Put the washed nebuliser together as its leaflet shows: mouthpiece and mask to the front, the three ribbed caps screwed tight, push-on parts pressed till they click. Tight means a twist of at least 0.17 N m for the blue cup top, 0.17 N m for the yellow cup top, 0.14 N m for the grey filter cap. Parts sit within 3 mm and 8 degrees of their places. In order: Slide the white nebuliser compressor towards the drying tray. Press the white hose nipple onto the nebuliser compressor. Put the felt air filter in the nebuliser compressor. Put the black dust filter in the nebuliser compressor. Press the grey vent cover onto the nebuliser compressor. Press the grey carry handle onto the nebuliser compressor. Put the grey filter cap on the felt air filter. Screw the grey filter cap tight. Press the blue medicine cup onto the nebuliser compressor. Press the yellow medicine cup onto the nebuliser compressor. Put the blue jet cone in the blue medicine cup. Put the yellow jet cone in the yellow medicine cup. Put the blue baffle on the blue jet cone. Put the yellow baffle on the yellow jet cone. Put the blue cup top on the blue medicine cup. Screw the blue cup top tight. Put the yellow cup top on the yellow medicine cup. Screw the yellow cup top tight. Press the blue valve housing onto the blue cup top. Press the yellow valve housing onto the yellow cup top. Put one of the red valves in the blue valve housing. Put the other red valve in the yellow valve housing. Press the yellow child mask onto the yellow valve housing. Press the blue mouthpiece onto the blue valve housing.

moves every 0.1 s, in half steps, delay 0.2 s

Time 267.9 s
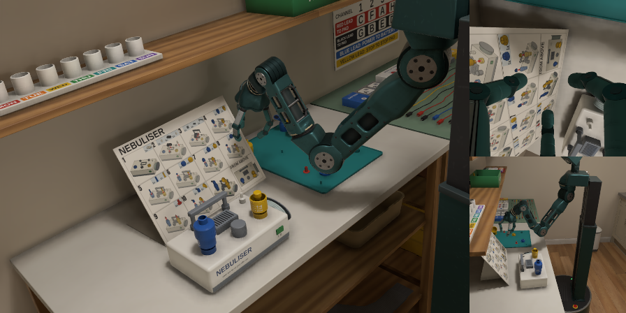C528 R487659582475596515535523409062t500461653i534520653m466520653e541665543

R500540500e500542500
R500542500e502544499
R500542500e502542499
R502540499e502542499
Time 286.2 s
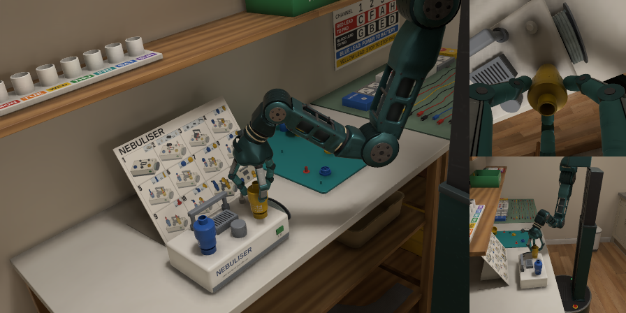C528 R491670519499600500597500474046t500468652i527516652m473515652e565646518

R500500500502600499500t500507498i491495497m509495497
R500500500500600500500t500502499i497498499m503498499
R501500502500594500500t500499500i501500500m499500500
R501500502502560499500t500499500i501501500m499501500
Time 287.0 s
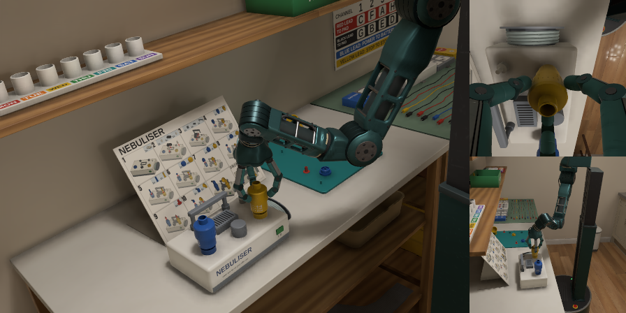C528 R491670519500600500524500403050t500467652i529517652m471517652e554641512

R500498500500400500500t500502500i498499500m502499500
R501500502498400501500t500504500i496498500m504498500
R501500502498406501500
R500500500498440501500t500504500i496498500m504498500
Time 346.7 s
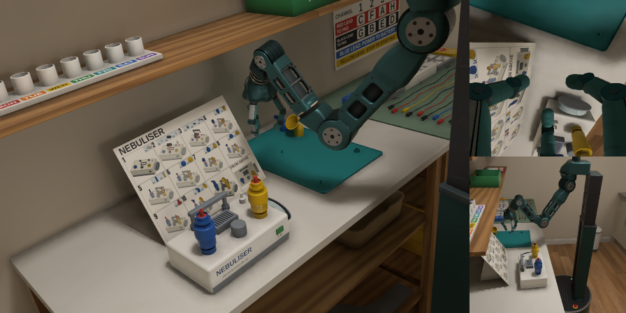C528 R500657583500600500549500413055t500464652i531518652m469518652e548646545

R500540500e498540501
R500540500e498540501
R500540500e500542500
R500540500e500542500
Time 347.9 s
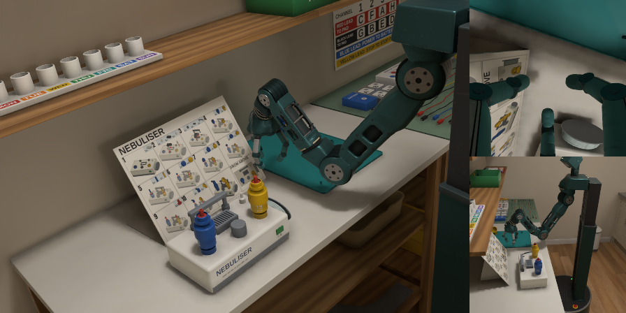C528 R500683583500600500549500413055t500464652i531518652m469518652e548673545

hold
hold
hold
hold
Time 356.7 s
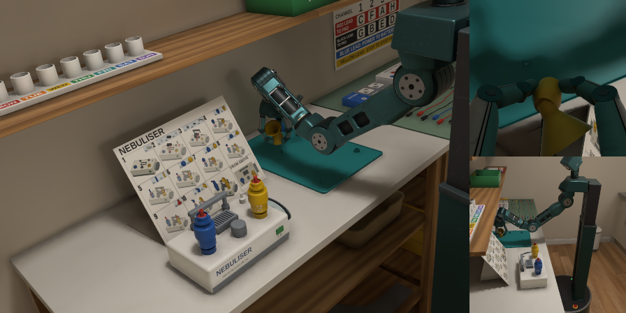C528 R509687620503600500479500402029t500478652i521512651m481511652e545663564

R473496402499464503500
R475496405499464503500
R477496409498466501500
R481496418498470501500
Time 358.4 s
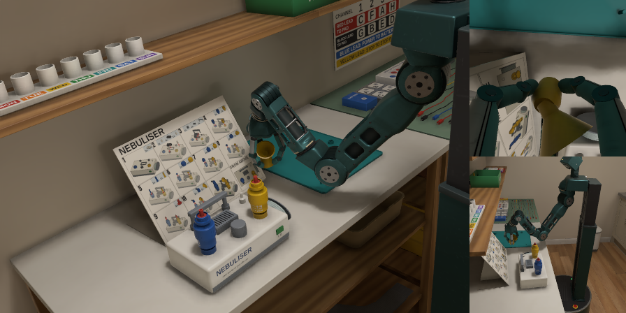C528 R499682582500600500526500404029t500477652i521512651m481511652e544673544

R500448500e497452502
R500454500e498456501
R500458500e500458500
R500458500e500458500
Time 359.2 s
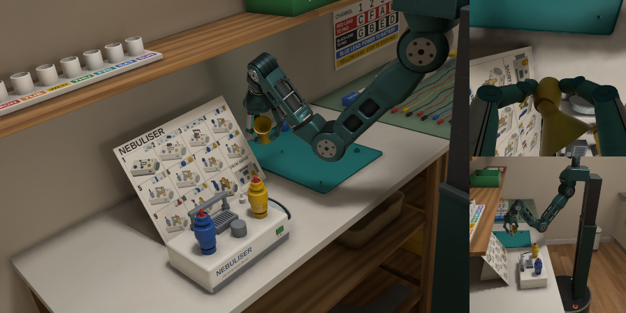C528 R499662582500600500526500404029t500477652i521512651m481511652e543654544

R500464500e502460499
R500476500e505470497
hold
hold
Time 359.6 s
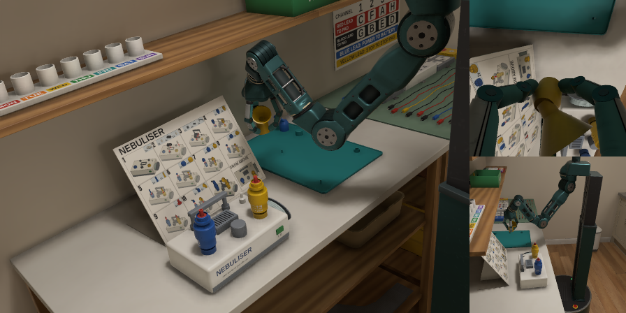C528 R499654582500600500526500404029t500477652i521512651m481511652e544645544

hold
hold
hold
R498498485500494500500
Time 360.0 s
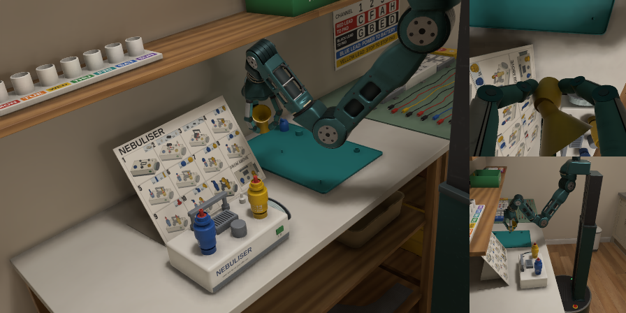C528 R499654582500600500526500404029t500477652i521512651m481511652e544644544

R493498469501490502500i473483483
R488500449503484501500i473483483
R486500434503480501500i473483483
R484500416504476502500i473483483m527484483
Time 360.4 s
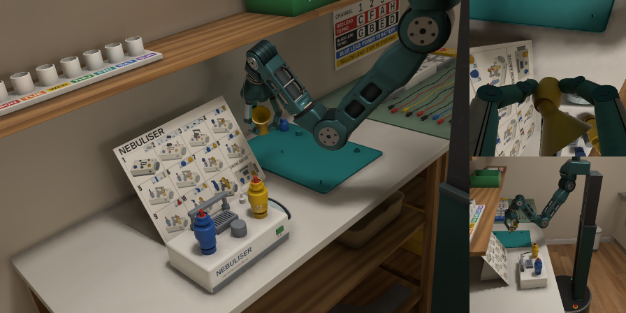C528 R498653578499600501531501405029t500477652i521512651m481511652e544644542

R482498405505474504500i473483483
R484496397505470504500i473483483
R485496394503470505500i473483483
R488494395504470507500i473483483
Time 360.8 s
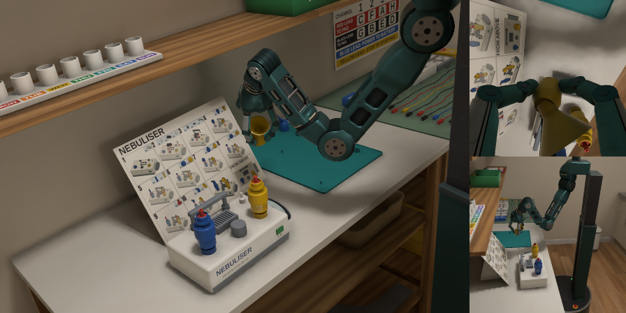C528 R494653557497600504550506414029t500477652i521512651m481511652e545648530

R489490394502472508500i473483483
R493484399503474510500i473483483
R496478404503476512500i473483483
R498480417501480513500i473483483
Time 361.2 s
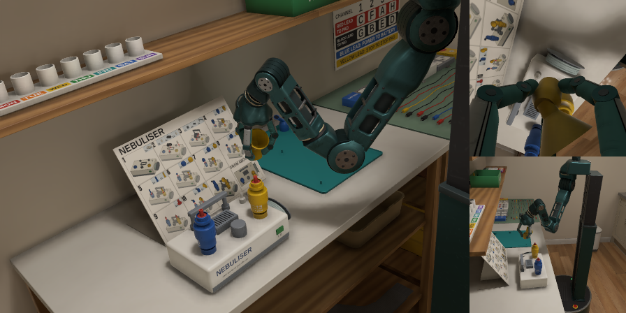C528 R491651535490599506566512426029t500477652i521512651m481511652e547650519

R501490429500484512500i473483483
R502508454500490507500i473483483
R503520477499494505500i473483483
R500516493i473483483
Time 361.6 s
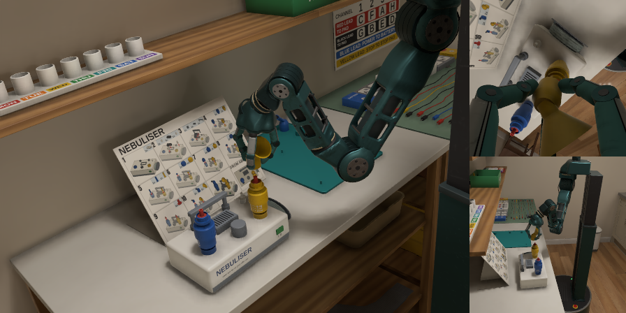C528 R491649520481598506574518435029t500477652i521512651m481511652e551651511

Ri473483483
Ri473483483
Ri473483483
R500502500i473483483
R498506501500500496500i473483483
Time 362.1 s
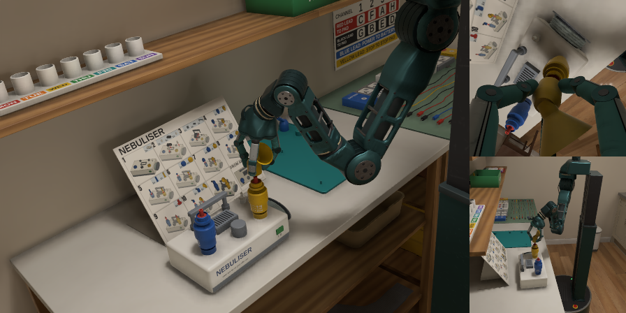C528 R491651519480598505574519436029t500477652i521512651m481511652e553653511

R498510501498502492500i473483483
R498514501i473483483
R500520500i473483483
R502522499i473483483
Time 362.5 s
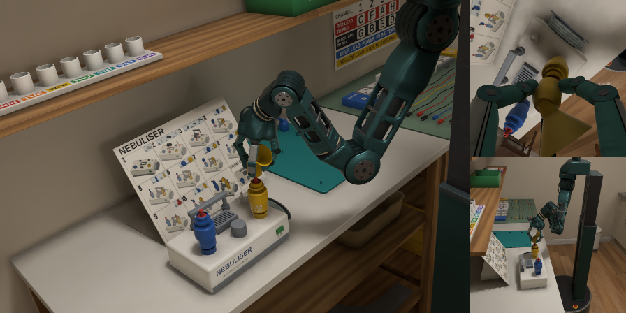C528 R491653519482598505574516435029t500477652i521512651m481511652e552652512

R502520499i473482483
R500516500i473482483
R498514501i474482482
R500512500i473482482
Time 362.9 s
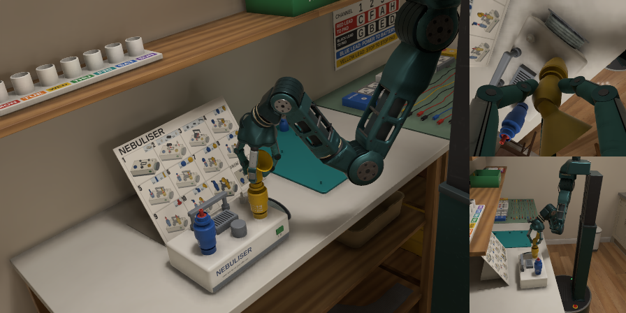C528 R491657519483598504574516435029t500477652i521512651m481511652e556654512

R500514500i473482482
R500514500i474482482
R500516500i474482482
R500522500t500525487i470481479m530482479
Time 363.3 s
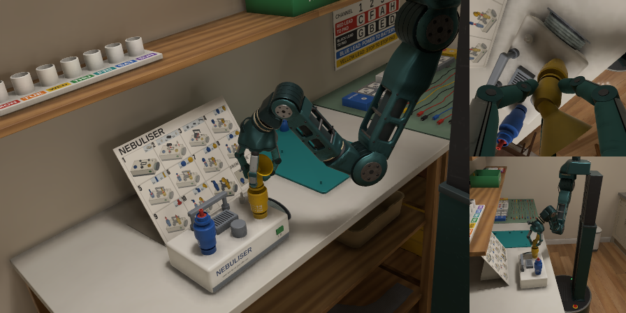C528 R491660519483598504574516435029t500477652i521512651m481511652e557655513

R500530500t500528484i467479476m534480475
R500534500t500531482i464479474m537479471
R498536501
R498536501
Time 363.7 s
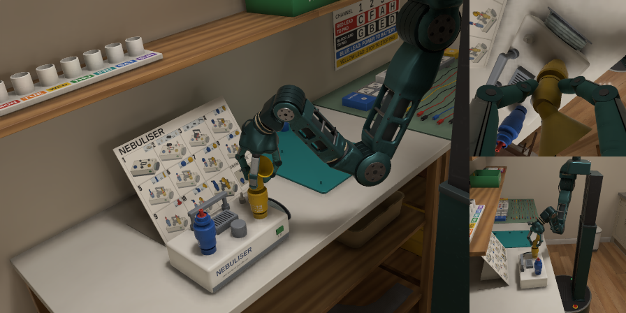C528 R491661519481598504574517435029t500477652i521512650m482511651e559656513

R498536501i465480475
hold
hold
R498518501
R498502501t500524487i472484483m529483481
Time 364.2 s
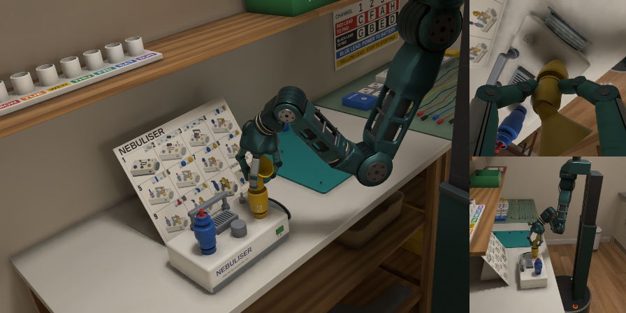C528 R491661518481598504574517435028t500477652i521512650m482510651e559656513

R498500501t500509496i490494496m511494495
R498500501t500499500i499500500m500500501
R501500502i500500499m499500500
Rt500498500i501500500m499500500
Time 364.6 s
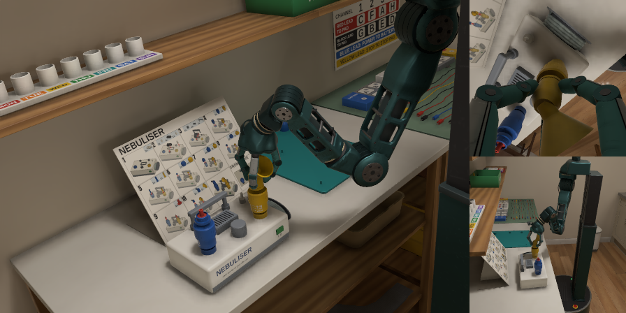C528 R491661518483598504574515435030t500477652i522513650m481511651e558655513

Rt500498499i501501499m499500499
Rt500494500i505503501m495503500
Rt500488500i512507501m487508500
Rt500485501i516509502m483510501
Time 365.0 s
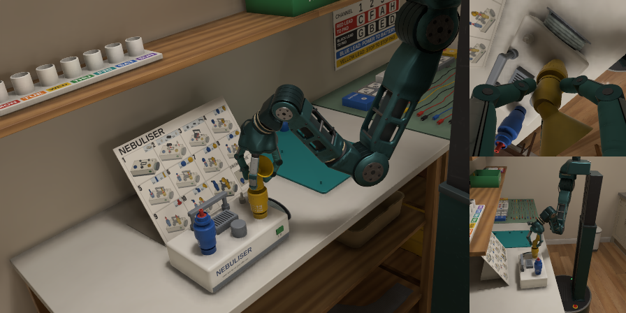C528 R491661519483598504574516435035t500474652i523514650m479512652e558655513

Ri511506501m488507500
Ri504502501m494503500
hold
hold
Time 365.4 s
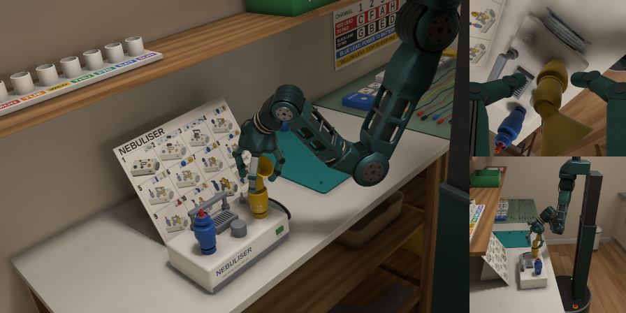C528 R491661519483598504574516435068t500459652i537522652m464521652e558655513

hold
R500486500
R498468501
R495450503
R494438506
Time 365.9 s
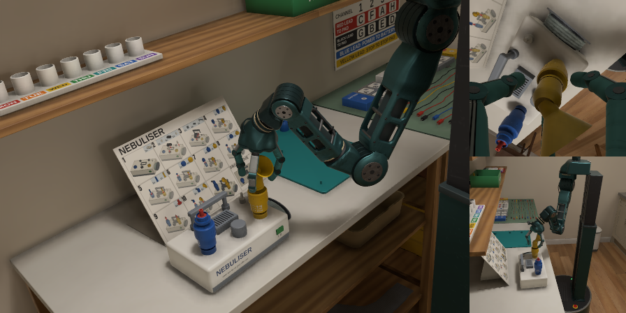C528 R491658519483598504574516435068t500458653i537521652m463521652e556654512

R494422506502498503500
R496418509504500507500
R495450538505508501500
R493490572505516492500t500503500i498499500m502499500
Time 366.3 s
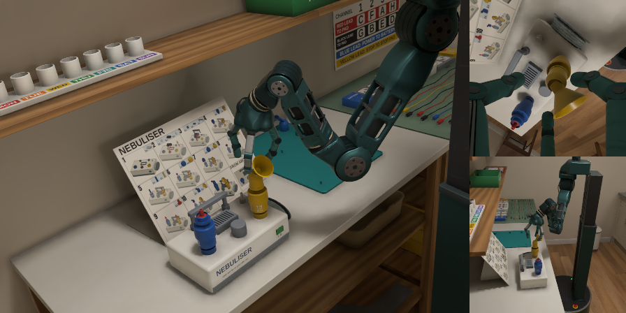C528 R490645520481598505574518435068t500458653i537521652m463521652e547650511

R495514596500522488500t500505500i496497500m504498500
R502518604497524490500t500505500
R511512603496526493500t500505500i496497500m504498500
R517504602496528498500t500504500i496498500m504498500
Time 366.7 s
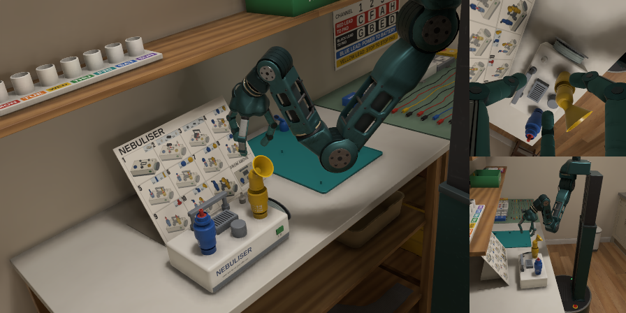C528 R489642535487599508566515427062t500461653i534520653m465520652e541646517

R522498601498530504500t500503499i496498499
R524494600500530507500t500512496i484491494m515491495
R524494598502530511500t500502500i498499500m502499500
R521494592502528515500t500498501i503502501
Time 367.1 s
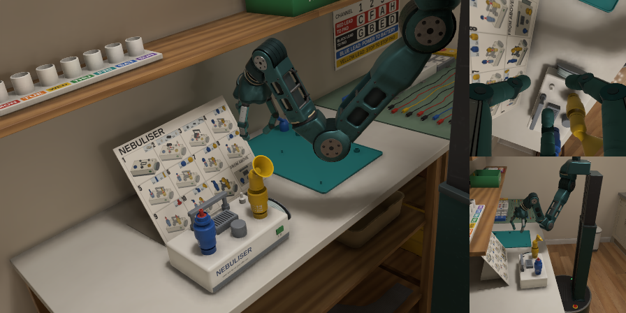C528 R493643560488599508547513413047t500468651i527516651m472516651e541645532

R520494579505522516500t500494502i507504503m494504503
R517494562507516515500
R513494544506512513500
R508496528505508511500
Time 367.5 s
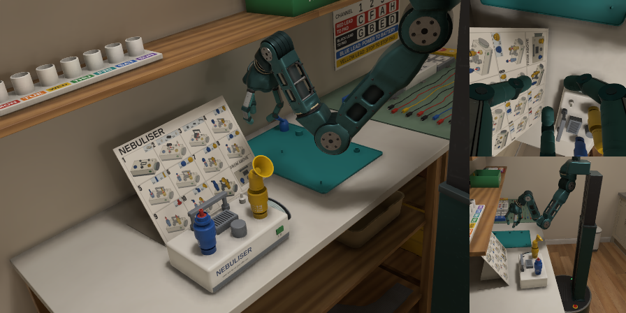C528 R497641577479597513531519407050t500466652i529517652m471517653e546646540

R504498514503504505500
hold
hold
R500500500
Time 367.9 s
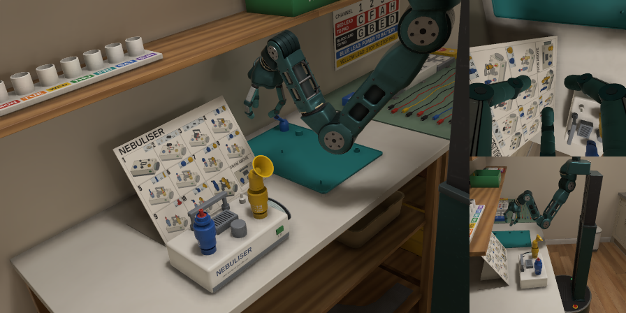C528 R498641581475596516526522406051t500466652i529517652m471517653e547647541

hold
R500506500
R500518500e502518499
R502530499e500532500
R500540500e500542500
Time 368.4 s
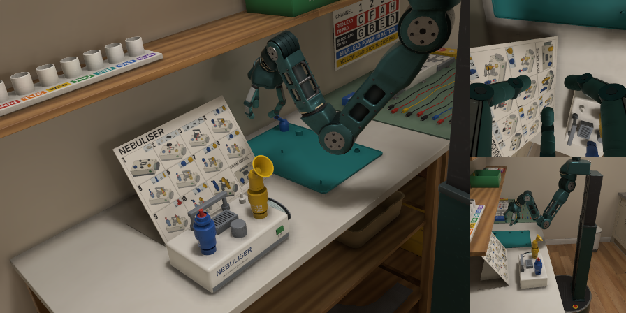C528 R498642581475596516526522406051t500466652i529517652m471517653e548647541

R498548501e505546497
R500552500e507548496
R502546499e503546498
R502542499e500544500
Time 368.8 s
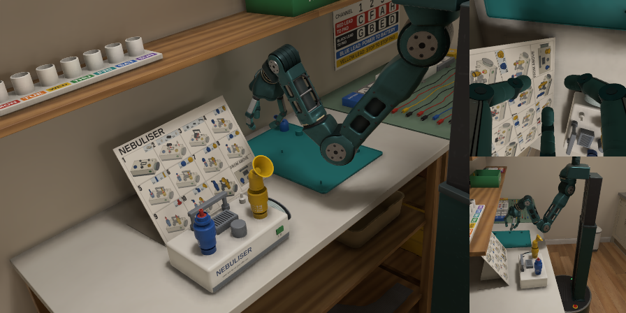C528 R498651581475596516526522406051t500466652i529517652m471517653e548655540

R500546500e502544499
R498542501e500542500
R500540500e500542500
R500540500e500542500
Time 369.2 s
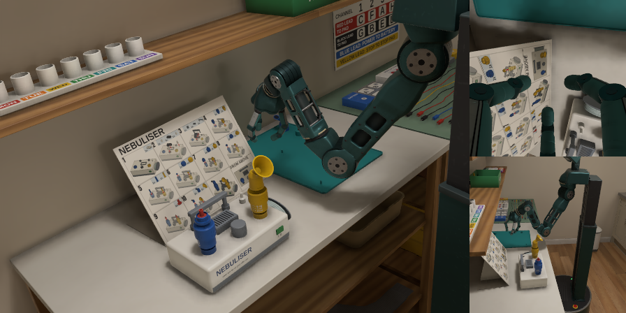C528 R498661581475596516526522406051t500466652i529517652m471517653e549664540

R500540500e500542500
R500540500e500540500
R500538500e500540500
R500538500e500540500
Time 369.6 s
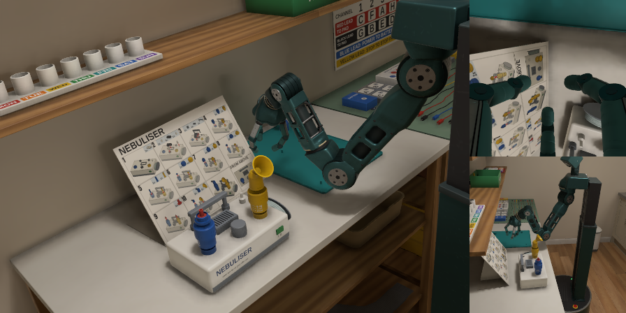C528 R498670581475596516526522406051t500466652i529517652m471517653e549675540

R501538502e500540500
R501540502e500540500
R500540500e500542500
R500536500e496540500
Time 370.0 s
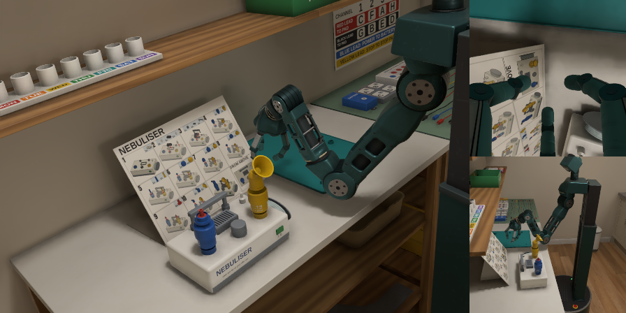C528 R498679581475596516526522406051t500466652i529517652m471517653e549684540

R500526500e490534503
R500514500e492520502
hold
hold
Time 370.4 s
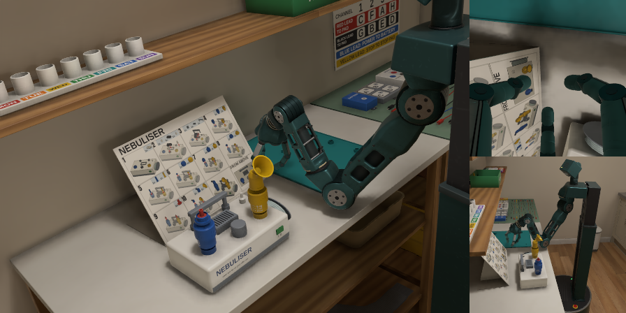C528 R498684581475596516526522406051t500466652i529517652m471517653e548690541

hold
hold
hold
R505502516496508498500
R509502534495516496500
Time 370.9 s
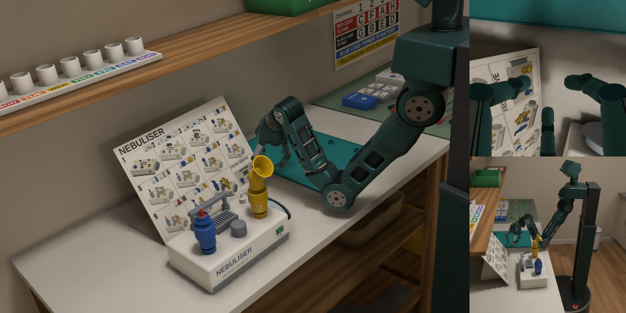C528 R498685581475596516526522406051t500466652i529517652m471517653e547690541

R514504557491524494500
R517506574486532492500
R519506594481546493500
R522506609479556492500
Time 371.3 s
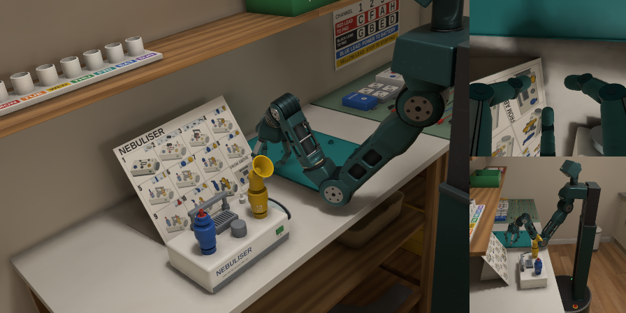C528 R501685590481597514514517402051t500466652i529517652m471517653e545686548

R521506616480564494500
R521508619482570497500
R519508615487572501500
R517508609490574503500
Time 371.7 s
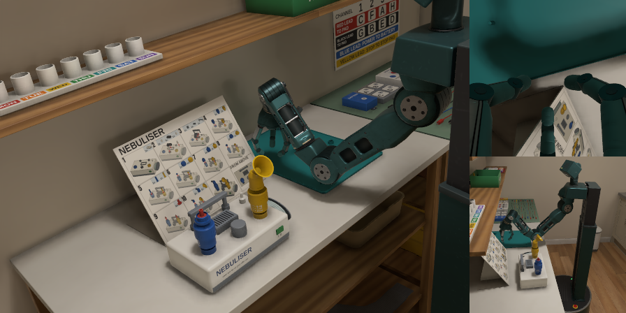C528 R505687612490599504473501404051t500466652i529517652m471517653e542674564

R515510598494574509500
R515512589498574513500
R513510579500574516500
R509508569503572520500
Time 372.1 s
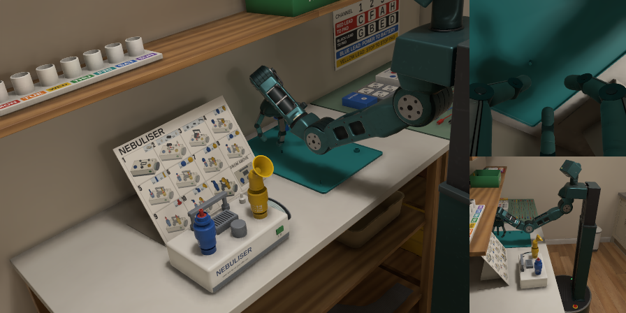C528 R509689634487599502427492432051t500466652i529517652m471517653e543658578

R505506558505570523500
R501504551504570526500
R498500543502570527500
R500496538501570528500
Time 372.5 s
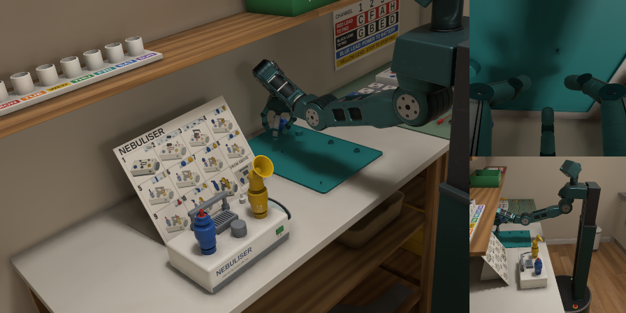C528 R511691648477596513405480477051t500466652i529517652m471517653e545646586

R498492532499572529500
R500490531498572527500
R502488527497570525500
R506488525497570525500
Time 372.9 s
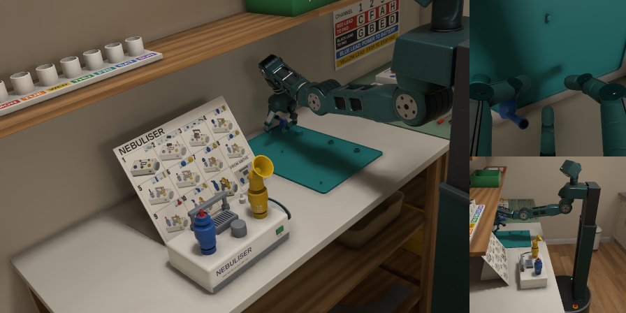C528 R510690656469591525409463520051t500466652i529517652m471517653e547640590

R506488522494570525500
R508488521491572524500
R509486518490572522500
R511488514489570521500
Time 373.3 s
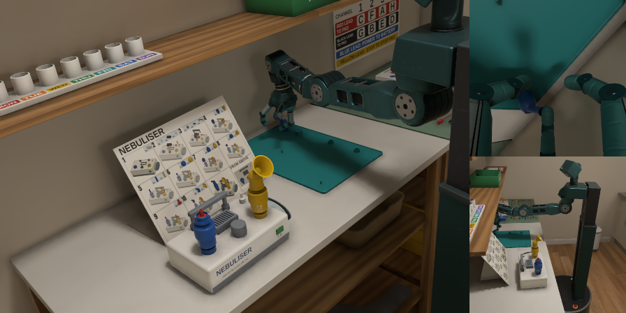C528 R511687661469587539439450562051t500466652i529517652m471517653e551635593

R513486513487570522500
R514488512487572522500
R514490512486570520500
R516492511484570519500
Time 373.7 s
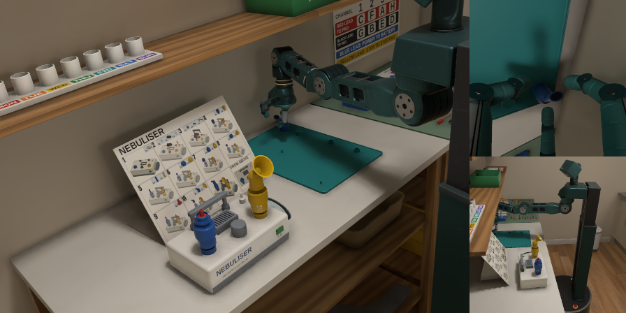C528 R513684665479586547493451587051t500466652i529517652m471517653e554632595

R514490512484570519500
R516492511484572519500
R516492514484572519500
R516494514484570519500
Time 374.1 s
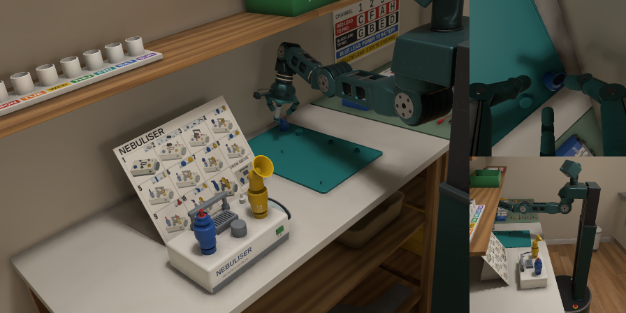C528 R517682668491589544544463582051t500466652i529517652m471517653e558631597

R513494513485570521500
R510496517484570524500
R507496519485568525500
R505492520486566527500
